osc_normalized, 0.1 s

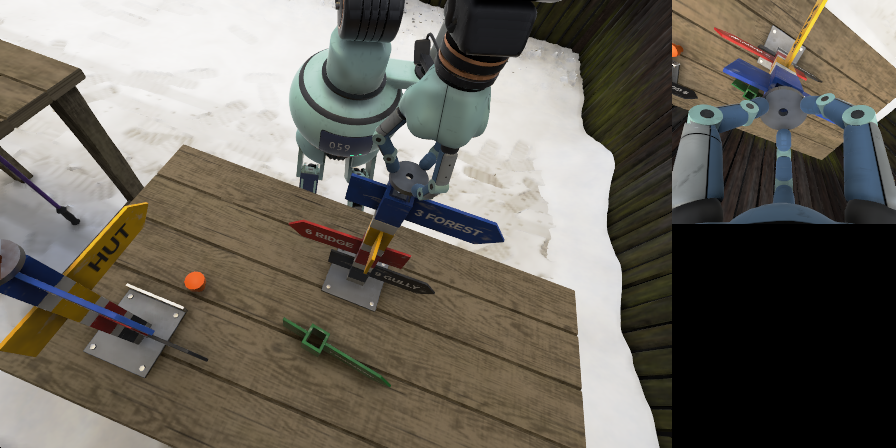R 396 46 415, -1 2 -100, 32 95 2, 39, tips 0 -27 144, 24 14 145, -24 14 145. Base. Camera 674 -98 727, -51 10 -86, -1 99 13

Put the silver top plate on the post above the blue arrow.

[-0.003, -0.002, -0.014, 0.000, 0.000, 0.000, 0.66, 0.000, 0.000, 0.000, 0.000, 0.000, 0.000, 0.000, 0.000, 0.000, 0.000, 0.000, 0.000]
